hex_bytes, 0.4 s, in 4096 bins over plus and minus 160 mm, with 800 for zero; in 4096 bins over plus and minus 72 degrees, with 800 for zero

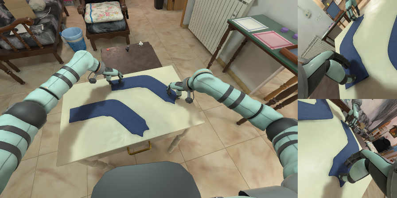R 132 531 375, 0 100 0, -75 0 66, 27, tips 13 20 104, 18 59 105, 4 60 105. L -177 530 460, 0 100 0, -90 0 -43, 28, tips 12 -19 104, 18 -59 105, 4 -60 105. Base. Head -6 49. Camera 1354, 1 83 55, 100 -1 0

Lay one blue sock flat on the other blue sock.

7FF7FC89E800800800A8780080080080080080080080080080180288F800800800A71800800800800800800800800800800800800800800
